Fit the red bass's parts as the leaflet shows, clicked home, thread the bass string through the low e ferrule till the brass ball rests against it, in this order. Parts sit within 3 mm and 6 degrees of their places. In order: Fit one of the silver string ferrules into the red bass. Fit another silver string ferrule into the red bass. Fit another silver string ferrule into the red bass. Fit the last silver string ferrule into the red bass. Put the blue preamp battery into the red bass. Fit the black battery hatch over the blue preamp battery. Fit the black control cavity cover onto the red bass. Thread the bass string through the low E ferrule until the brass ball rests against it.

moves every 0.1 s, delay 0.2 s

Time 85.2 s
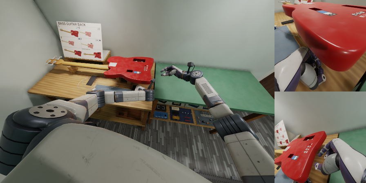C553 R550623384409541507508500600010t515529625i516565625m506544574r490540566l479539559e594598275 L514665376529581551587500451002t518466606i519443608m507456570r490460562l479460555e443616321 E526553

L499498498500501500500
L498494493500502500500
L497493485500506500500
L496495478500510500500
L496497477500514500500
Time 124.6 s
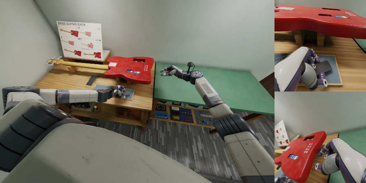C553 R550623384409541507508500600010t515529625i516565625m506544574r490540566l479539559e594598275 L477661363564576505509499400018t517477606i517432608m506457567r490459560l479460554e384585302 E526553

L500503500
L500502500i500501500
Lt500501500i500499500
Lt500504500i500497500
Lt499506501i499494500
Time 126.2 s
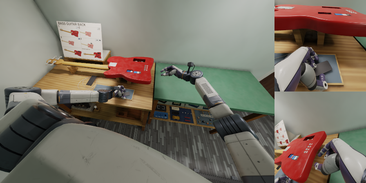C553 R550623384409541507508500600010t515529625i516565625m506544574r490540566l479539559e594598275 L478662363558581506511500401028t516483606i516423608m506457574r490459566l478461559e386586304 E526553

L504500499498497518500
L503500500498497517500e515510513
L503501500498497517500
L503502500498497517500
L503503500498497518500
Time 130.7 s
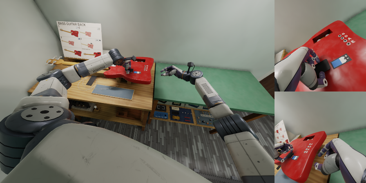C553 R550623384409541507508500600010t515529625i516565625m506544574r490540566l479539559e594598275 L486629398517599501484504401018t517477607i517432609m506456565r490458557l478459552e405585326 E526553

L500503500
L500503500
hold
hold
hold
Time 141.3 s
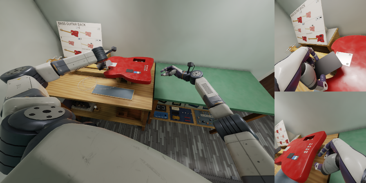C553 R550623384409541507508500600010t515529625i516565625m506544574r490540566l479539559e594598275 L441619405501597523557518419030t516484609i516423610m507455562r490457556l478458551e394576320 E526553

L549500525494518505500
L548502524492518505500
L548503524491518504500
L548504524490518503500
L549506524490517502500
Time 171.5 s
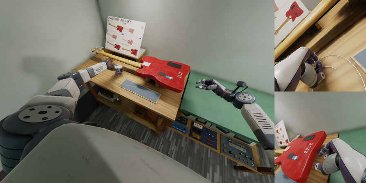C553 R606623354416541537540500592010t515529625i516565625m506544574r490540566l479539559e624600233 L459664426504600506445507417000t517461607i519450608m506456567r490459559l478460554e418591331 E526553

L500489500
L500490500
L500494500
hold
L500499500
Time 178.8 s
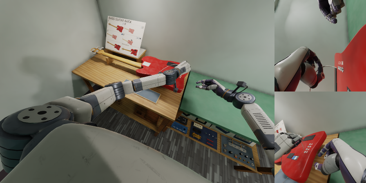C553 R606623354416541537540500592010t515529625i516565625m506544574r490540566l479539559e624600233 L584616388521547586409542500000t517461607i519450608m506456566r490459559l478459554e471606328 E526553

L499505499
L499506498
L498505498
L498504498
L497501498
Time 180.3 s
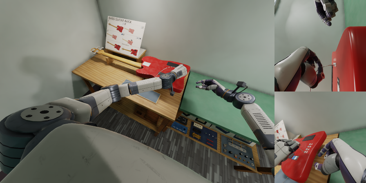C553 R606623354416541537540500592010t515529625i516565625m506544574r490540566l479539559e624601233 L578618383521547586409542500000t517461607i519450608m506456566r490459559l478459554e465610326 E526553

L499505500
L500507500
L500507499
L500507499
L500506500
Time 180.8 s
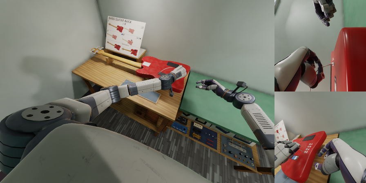C553 R606623354416541537540500592010t515529625i516565625m506544574r490540566l479539559e624601233 L578621382521547586409542500000t517461607i519450608m506456566r490459559l478459554e464612325 E526553

hold
hold
hold
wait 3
Lt500499499i500500498m500500502r500500501l501500501
Lt500503499i499494499m500501505r500500502l501501504
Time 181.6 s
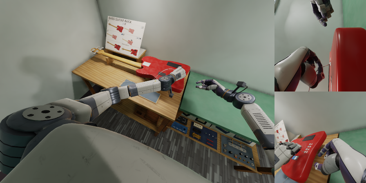C553 R606623354416541537540500592010t515529625i516565625m506544574r490540566l479539559e624601233 L578622382521547586409542500000t517461607i519450608m506455566r490459559l478459554e465612324 E526553

Lt500506500i499490499m500500504r500503504l500501503
Lt500506500i499491500r500502504l500500503
Lt500505501m500500502l500500502
Lt500502500m500500502
Lr500499501
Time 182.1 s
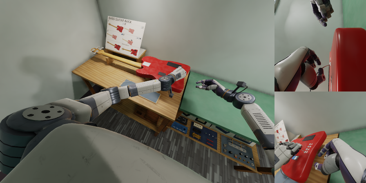C553 R606623354416541537540500592010t515529625i516565625m506544574r490540566l479539559e624601233 L578622382521547586409542500004t517467606i518439607m507456571r490461564l479460558e465612324 E526553

L500500499m500500502r500499501l500501501
L499497495r500499501
L498494489
L496490481
L494487476
L493486475e492500502
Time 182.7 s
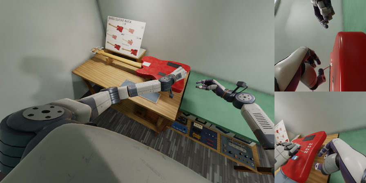C553 R606623354416541537540500592010t515529625i516565625m506544574r490540566l479539559e624601233 L577620378522547586409542500005t517468606i518439608m507456574r490460566l478461559e463613324 E526553

L494487478
L497492486
L499497494
hold
hold
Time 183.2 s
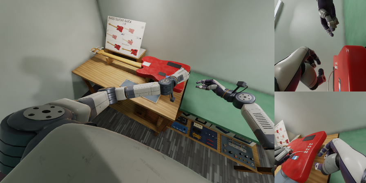C553 R606623354416541537540500592010t515529625i516565625m506544574r490540566l479539559e624600233 L575615370521547586409542500005t517468606i518439608m507456574r490460566l478461559e460613325 E526553

hold
R494495503499498497500t500504499i500498499 L488501491503504501500
R488491507497495493500t501509498i501493498m500500498r500500498l500500499 L476502482506509502500
R483488511496493488500t500504499i500498500m500499500r499500500l501500500 L467504479508513502500
R480488512495491486500t501507498i501494499m500500498r500500499l500500499 L466506481509515501500
R481489511495491485500t501511496i501489496m500500497r500500497l501500497 L466507483510516501500
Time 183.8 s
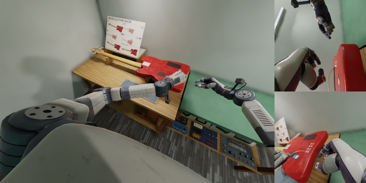C553 R602621356418549531535500594002t515535623i516560624m506544573r490540565l479539559e625596237 L567615364529541586409540512005t517468606i518439608m507456574r490460566l478461559e449613325 E526553

R483490510495490484500t500495501i499503501m500500501r500500501l500500501 L468508484511516500500
R484491510496490484500m500500502r500500502 L468509486511517500500
R483492511496490484500t499490503r500500502l500500502 L468511488511517499500
R483494511497491484500m500500501r500500501 L468512490511517499500
R483494511498491484500 L468514490511516498500
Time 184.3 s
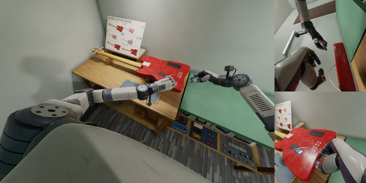C553 R594617361431571513519500598006t515532624i515562625m506544574r490540566l479539560e625587248 L552618356553526581417534543005t517468606i518439608m507456574r490460566l478461559e425613319 E526553

R484495510498490484500 L466516489511516498500
R484496510499490484500e493481522 L465517488510516498500
R483496510499490483500e492480522 L467516489509514497500
R483496510500491483500e491484520 L472514491506510497500
R482496511500491484500 L483509495503506498500
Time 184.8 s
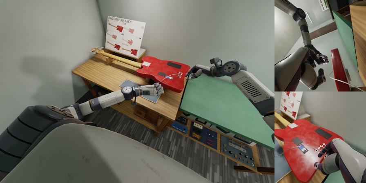C553 R587615365452588501503500600008t515530624i515563625m506544574r490540566l479539559e621578259 L536626350573511567433527569005t517468606i518439608m507456574r490460566l478461559e413622297 E526553

R482497511501490484500
R482497511501490484500
R481498510502490484500 L501500500
R480498510503491484500
R479497511503491484500
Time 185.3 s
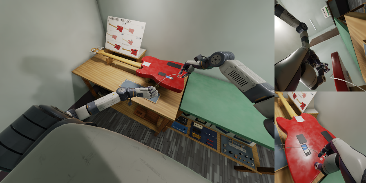C553 R579614370478597497486500599008t515530624i515563625m506544574r490540566l479539559e615573269 L532628349577508563437526573005t517468606i518439608m507456574r490460566l478461559e411623293 E526553

R479500511503492486500
R482502510503493490500
R489504506502496494500
hold
hold
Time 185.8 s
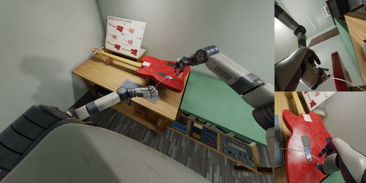C553 R571615375498600500474500597008t515530624i515563625m506544574r490540566l479539559e609570276 L532628349577508563437526573005t517468606i518439608m507456574r490460566l478461559e411623293 E526553

hold
hold
R499505504500496500500
R498510507500493499500
R498515507500493499500
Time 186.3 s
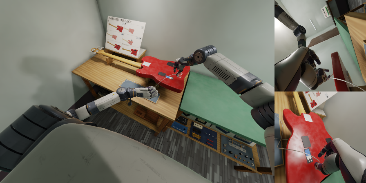C553 R571615376499600500472500596008t515530624i515563625m506544574r490540566l479539559e608570276 L532628349577508563437526573005t517468606i518439608m507456574r490460566l478461559e411623293 E526553

R499515504500496500500
R499511501500498500500
R500504500
hold
Rt500506500i500495500
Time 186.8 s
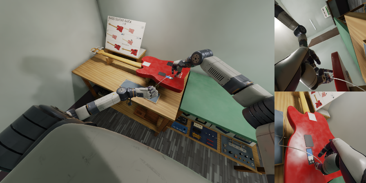C553 R570621378500600500465500594008t515530624i515563625m506544574r490540566l479539559e605573278 L532628349577508563437526573005t517468606i518439608m507456574r490460566l478461559e411623293 E526553

hold
Rt500506500i501495500
Rt500505500i501495500
Rt500505500i501495500
Rt500505500i501495500
Rt500505500i501495500
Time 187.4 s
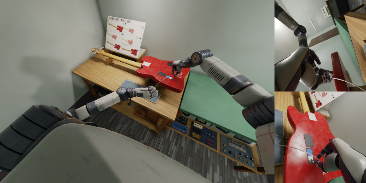C553 R570621378500600500465500594000t515538625i516556626m506544574r490540566l479539559e605573278 L532628349577508563437526573005t517468606i518439608m507456574r490460566l478461559e411623293 E526553

Rt500507500i501494499
R500500500500500501500i501493498
R502499501499503503500t500506498i500495498
R504498503498506506500t501511496i501488496m500500498r500501498l500500499
R505497504497509510500t501516494i502483493m500500497r500500497l501500497e500497501
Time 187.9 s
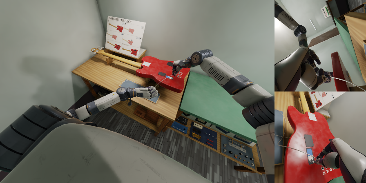C553 R570620378499600500466500594000t515542626i517552626m506544574r490540566l479539559e606573278 L532628349577508563437526573005t517468606i518439608m507456574r490460566l478461559e411623293 E526553

R506497505496511513500t502518494i503482493m500500497r500500497
R508497504497512514500m500500497r500500497l501501497
R508497504497513515500i496488494m500500497r500500497
R509498503498513515500t504520493i499485493m500500497r500500497l500500498
R509498503499513515500m500500497r500500497l500500498
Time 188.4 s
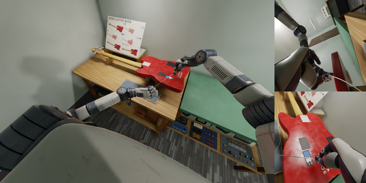C553 R572619379480598497482500598000t512542625i520548625m506544570r490540562l479540556e606574277 L532628349577508563437526573005t517468606i518439608m507456574r490460566l478461559e411623293 E526553

R509499502499513515500m500500497l500500498
R508500501500513515500m500500497r500501497l500501498
R509500500501513515500m500500497l500501498
R509501500501513515500m500500497
R509502499502512515500m500501498r500501499l500501499
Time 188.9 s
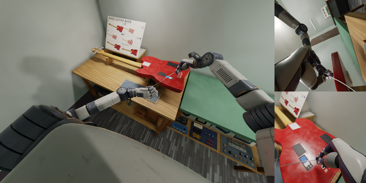C553 R575618381455589503505500600000t511543625i519548625m506544566r490541558l479540553e609578273 L532628349577508563437526573005t517468606i518439608m507456574r490460566l478461559e411623293 E526553

R509504499502510516500m500501498l500501499
R509508499503506518500r499501499
R510512499503503519500r499501499
R509516498504500519500r500501499
R508516498504500518500
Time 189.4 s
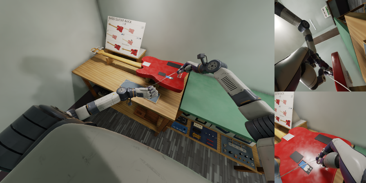C553 R579619381433573514521500598000t511543625i519548625m506545563r490542556l478542551e611587267 L532628349577508563437526573005t517468606i518439608m507456574r490460566l478461559e411623293 E526553

R507515499504500516500i501485493
R505512499503500512500t506518494
R503508500502500507500t506510497i500492496m500500502r500499502l500499501
R501506500t507497500i499506501m500499505r500498506l500499503
Rt507488500i498515502m500497508l501497506
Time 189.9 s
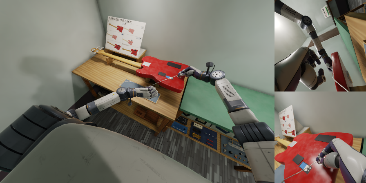C553 R582624380416552519522500598000t508544624i518546624m506545563r490542556l478542551e606596267 L532628349577508563437526573005t517468606i518439608m507456574r490460566l478461559e411623294 E526553

Rt507487500i497518502m500499508l501498507
Rt508486500i496520502m500500506r500500502
Rt507488500i496519502r500500502
Rt502497500i498510500m500500502r500500502
R500499499t499501501i499503500r500500502l500500501
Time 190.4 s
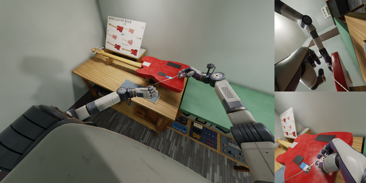C553 R582624380416550519522500598008t516531624i515564625m506544573r490541562l479539559e606597267 L532628349577508563437526573005t517468606i518439608m507456574r490460566l478461559e411623293 E526553

R502492499t498503501i500498500r500500502
R504484499499499499500i500495500r500500502
R502482498499498495500i500493500
R499484498499497490500t500502499i501498499e513482499
R494489498499496485500t500508498i501494498m500500499r500500499l500500499e511482500
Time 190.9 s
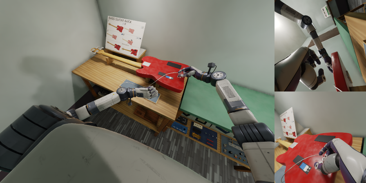C553 R583621380416552518521500598010t515531625i514569626m506543574r490540566l478539560e608594266 L532628349577508563437526573005t517468606i518439608m507456574r490460566l478461559e411623293 E526553

R491492499499495482500t500502499i501496499m499500500r499500500l501500500e509481502
R489495498499495481500t500505499i501492499m500500498r500500499l501501499
R489495499498495481500t500495501i500500501m500500501r500500501l501500500
R490495498498495482500t500499501m500500501
R489495498498495481500t500503499i500497499m500500499r500500499l500500499
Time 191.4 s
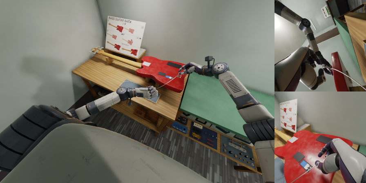C553 R580617379432573511514497599001t515536623i516561624m506543573r490540565l479539559e612585267 L532628349577508563437526573005t517468606i518439608m507456574r490460566l478461559e411623293 E526553

R489496498499495481500t500497500i499500500m500500501r500500501l499500500
R488495499499495481500m500500501r500500501l500500501
R488496499498495482500t500495501m500500501r500500501l500500501
R488496499498495482500
R489497498498495481500
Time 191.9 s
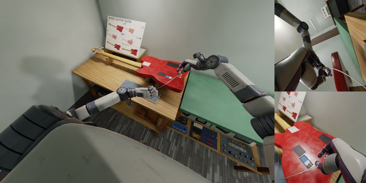C553 R575615378458591505504497600006t515532624i515562625m506543574r490540566l479539560e612576271 L532628349577508563437526573005t517468606i518439608m507456574r490460566l478461559e411623293 E526553

R490496498499495482500
R491497498499496485500e495484508
R493498499499497489500
R496499499
hold
